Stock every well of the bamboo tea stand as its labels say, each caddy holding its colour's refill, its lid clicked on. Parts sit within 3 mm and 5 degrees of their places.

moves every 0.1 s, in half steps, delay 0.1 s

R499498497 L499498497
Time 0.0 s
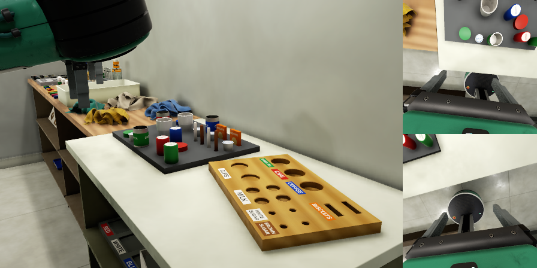C516 R434536434499600500545500411110e469494349 L412538541500600501545501411110e329496580

B503503505
B509509516
B518519532
B526528547
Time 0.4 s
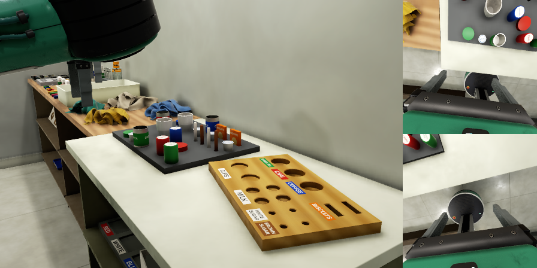C516 R435536439499600500548500412110e471494353 L409538545500600501548501412110e327496582

B532536559
L496502507 B536541567
B537544571
B537543571
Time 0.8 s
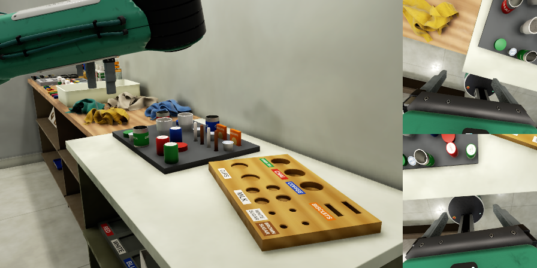C516 R434537479499600499563500422110e485494396 L390539580499600500563501422110e304496598

B535540566
B531535558
B524528546
B517518531
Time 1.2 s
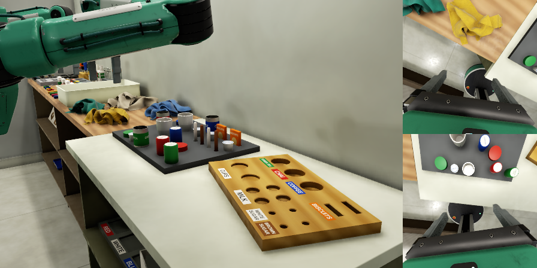C516 R425536519500600499576500435110e491494449 L363539609500600500576500435110e274496612

B508508515
hold
hold
hold
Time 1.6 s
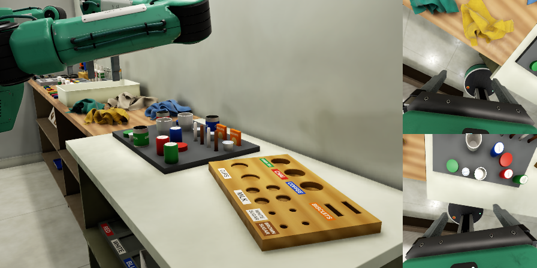C516 R423536526500600499579500438110e490494464 L357538614500600501579501438110e265496615

hold
hold
hold
hold
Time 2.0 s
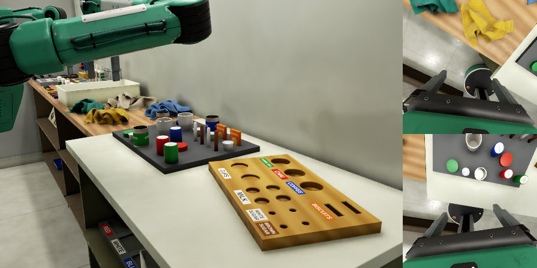C516 R422536527500600499579500438110e490494464 L356539615500600500579501438110e265496615

R509498497500506500500
R521498498500512500500
R540500500500520500500
R554500500502530501500
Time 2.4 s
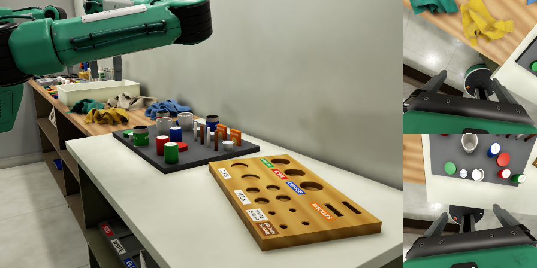C516 R426536526500600499575500434110e491494463 L357538614500600500579501438110e265496615

R565498500502536501500
R570498499500536500460
R569500501500538500460
R569500501501538498460
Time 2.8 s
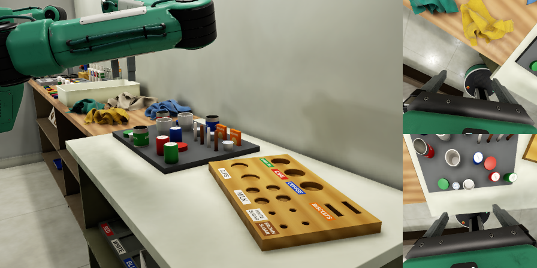C516 R440536527499600500555500417096e493496453 L357538614500600500579501438110e265496615

R569498501501538498460
R567498500500538500460e501502469
R569498501500538500477e500498473
R568500503501538498500
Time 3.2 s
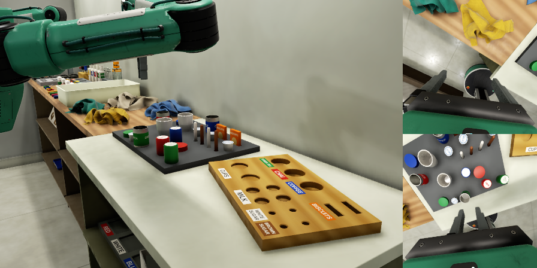C516 R454537528499600500529500404024e493498445 L357538614500600500579501438110e265496615

R568502503501538498500
R569502501500536500500
R569504501500536500500
R569506501501538498500
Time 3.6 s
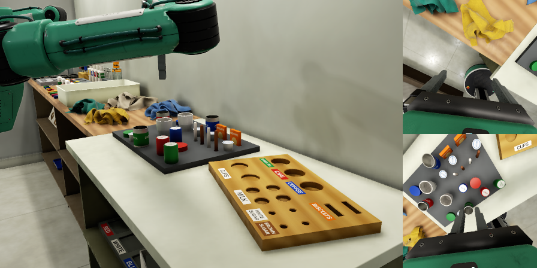C516 R470537528499600500502500400024e493499440 L357538614500600500579501438110e265496615

R568506503501538498500
R568508503501538498500
R567510500500538500500
R567512500500538500500
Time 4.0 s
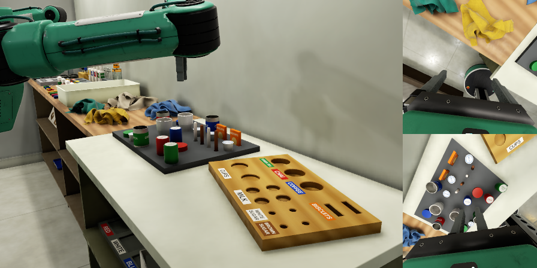C516 R484539529500600500474500403024e493500438 L357538614500600500579501438110e265496615

R569516501501538498500
R568518503501538498500e500500506
R568522503501538498500
R568526503501538498500
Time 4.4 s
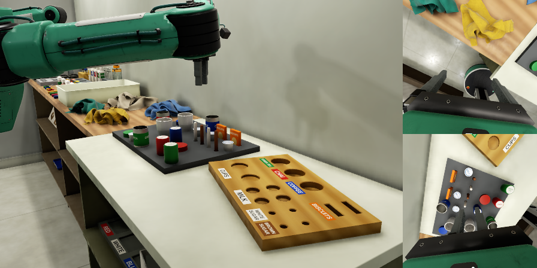C516 R500543530500600500448500415024e494501438 L357538614499600500579501438110e265496615

R566534502500536500500
R566542502502536501500
R566558502501538498500
R563572501501536498500
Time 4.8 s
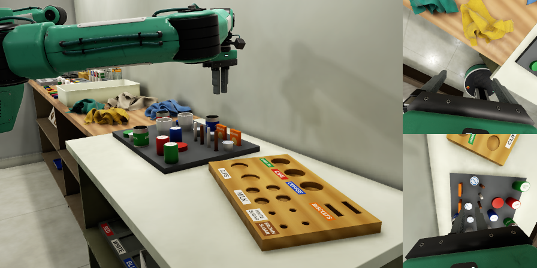C516 R514552531499600500427500432024e494504439 L357538614499600501579501438110e265496615

R550580501501528498500
R534582500501518498500
R516568501500510500500
R506548500
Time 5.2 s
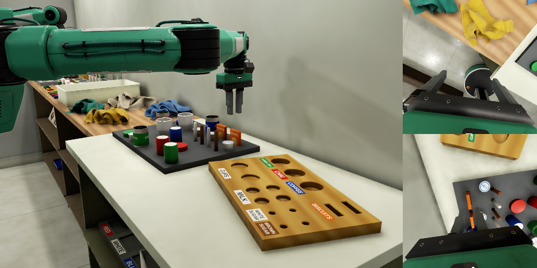C516 R524569531500600500416500446024e494510442 L357538614499600501579501438110e265496615

R500522500
hold
R498498499
hold
hold
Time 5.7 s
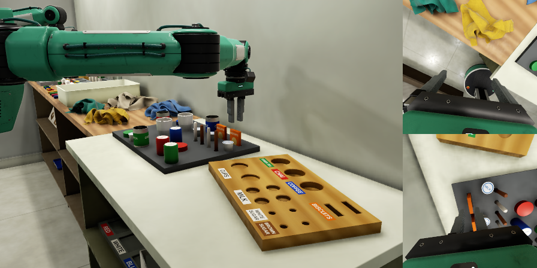C516 R525574531500600500415500447024e494512443 L357538614499600501579501438110e265496615

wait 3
R496496499
R494494498
hold
R499498497
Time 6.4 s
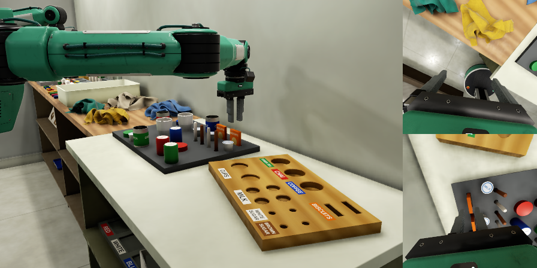C516 R524573531500600500415500447024e494512443 L357538614499600500579501438110e265496615

hold
R499500497
R499510497501502498500
R499524497
R499538497
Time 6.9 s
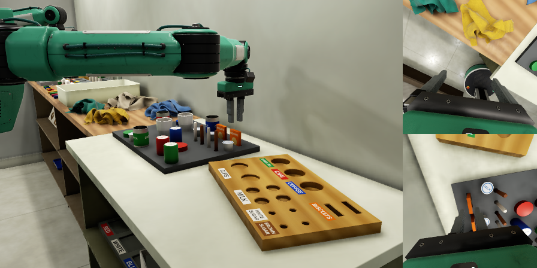C516 R524574531500600500415500448024e494513443 L357538614499600500579501438110e265496615

R501546498e498512506
R501544498
R498534499
R498518499
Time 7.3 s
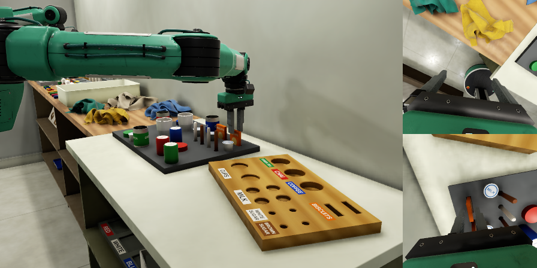C516 R525584531500600500415500448024e494515443 L357538614500600501579501438110e265495615

R498506499
hold
hold
R498496499500500500484
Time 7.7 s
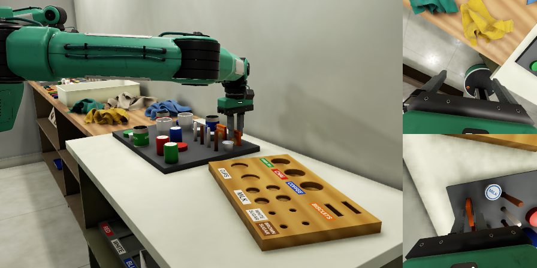C516 R524586531500600500415500448024e494516443 L357538614499600500579501438110e265496615

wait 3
R499498497
hold
hold
R498498499
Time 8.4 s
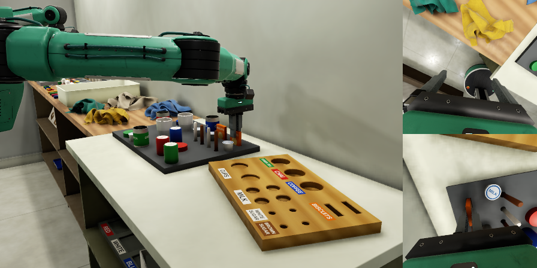C516 R524586531500600500415500448009e494516443 L357538614499600500579501438110e265496615

hold
R498496499
R498482499
R499464496
R503438484500502500500
R510420468
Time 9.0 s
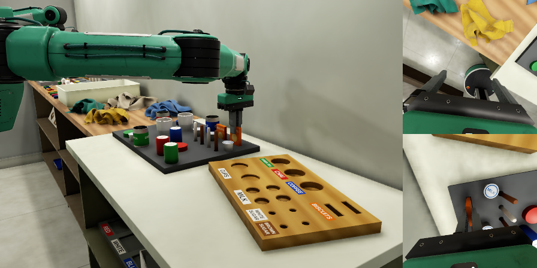C516 R525582530500600500415500448009e494515443 L357538614499600500579501438110e265496615

R523426440500504500500
R535446415500508500500
R542468400502510501500
R542480396500508500500
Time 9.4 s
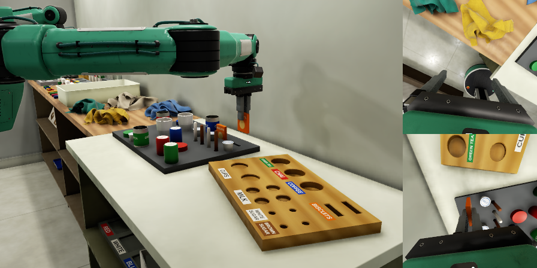C516 R531568517500600500412500452009e494511433 L357538614500600500579501438110e265496615

R542490394500508500500
R542496394500508500500
R543498392500510500500
R544498394500510500500
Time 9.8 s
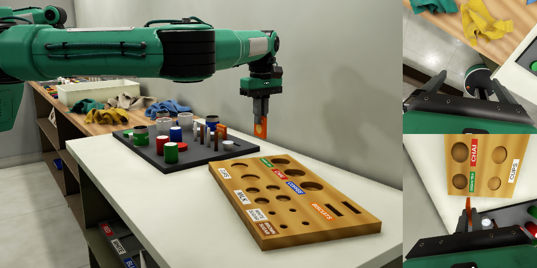C516 R540567494500600501410501457009e491510416 L357538614499600500579501438110e265496615

R544498394498508499500
R542498394498508499500
R542498394500510500500
R542498394500510500500
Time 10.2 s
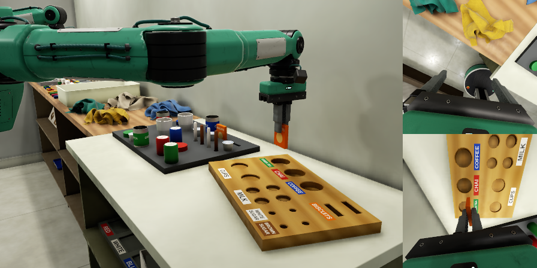C516 R550567472500600500407500463009e486511404 L357538614499600500579501438110e265496615

R542498394500508500500
R542498394500508500500
R542498396498508499500
R542500396498510499500
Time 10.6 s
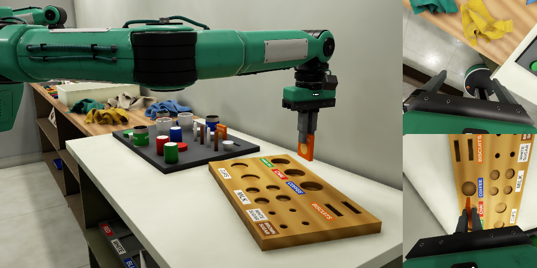C516 R560567449500600501405500470009e483511396 L357538614499600501579501438110e265496615

R542504396500510500500
R542512396501508498500
R538524405499508497500
R532536418498506499500
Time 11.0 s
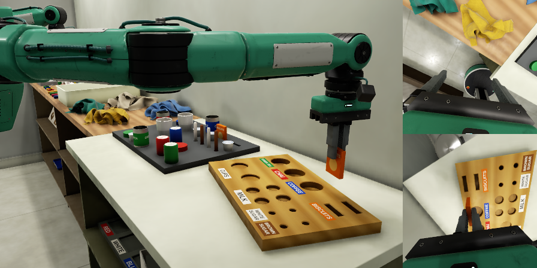C516 R569569427500600501403500476009e481511394 L357538614499600501579501438110e265496615

R521538448498504499500
R510532476
R502516494
hold
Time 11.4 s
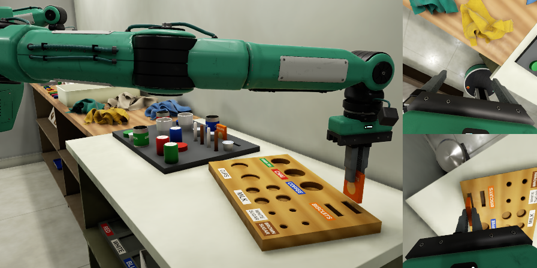C516 R573577417500600500402500478009e483513396 L357538614499600501579501438110e265496615

hold
R496496499
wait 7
R497496501
hold
hold
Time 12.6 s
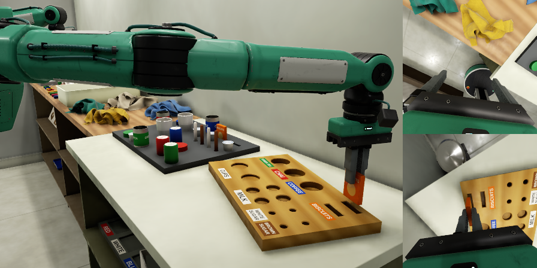C516 R573577417500600500402500478009e482513396 L357538614499600501579501438110e265496615

hold
R495508496
R492520491
R492522493
R495520496
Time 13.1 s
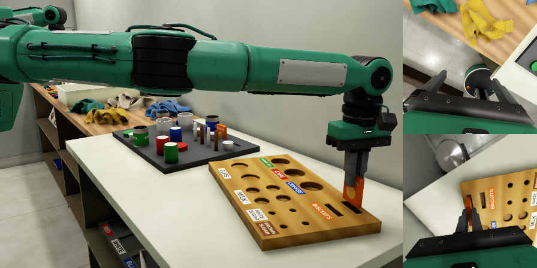C516 R573579416500600500402500478009e482513396 L357538614499600501579501438110e265496615

R498522499
R497522501
R497514501
R498504499
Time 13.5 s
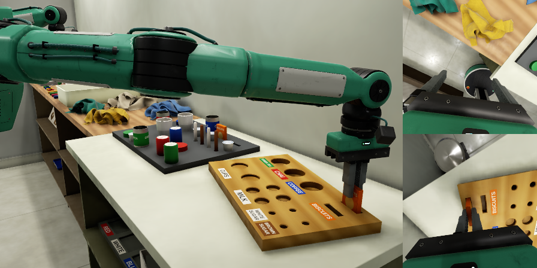C516 R573585416500600500402500478009e482514396 L357538614499600501579501438110e265496615

hold
hold
R498502499502502501500
hold
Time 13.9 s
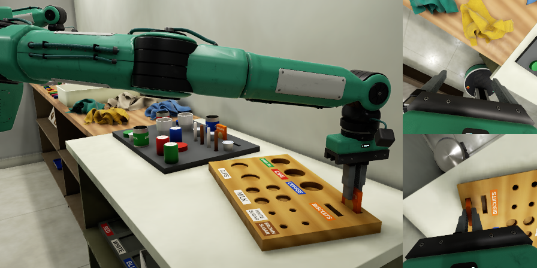C516 R573585416500600500402500478009e483514396 L357538614499600501579501438110e266496615

hold
R498500499500500500508
hold
hold
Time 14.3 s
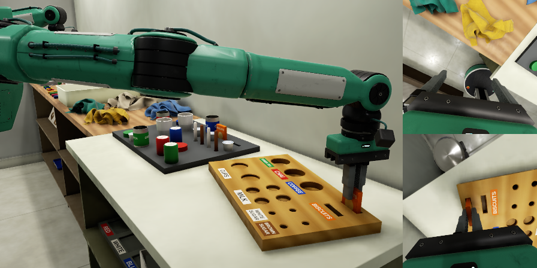C516 R573585416500600500402500479012e483515397 L357538614499600501579501438110e266496615

hold
R496494499
R496482499
R496466499
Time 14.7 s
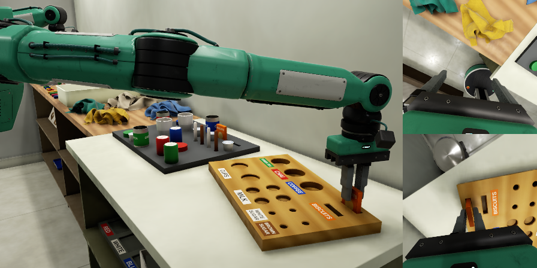C516 R573586416500600500402500479017e483515397 L357538614499600501579501438110e265496615

R495448503
R490436512
R473442538
R455456561
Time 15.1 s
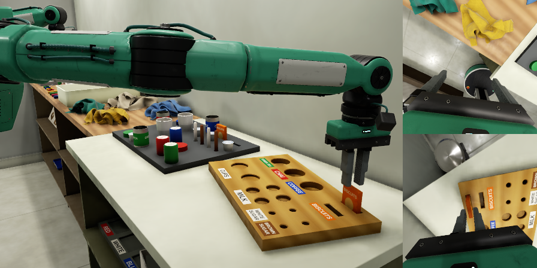C516 R572576417500600500402500479017e482513394 L357538614499600501579501438110e265496615

R444472579
R441482588500500500507
R437490591
R437494593
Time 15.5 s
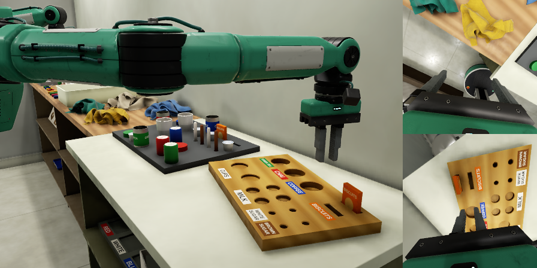C516 R562570433500600500402500479025e479511389 L357538614499600501579501438110e265496615

R437496591
R437498591
R437498593
R437498593
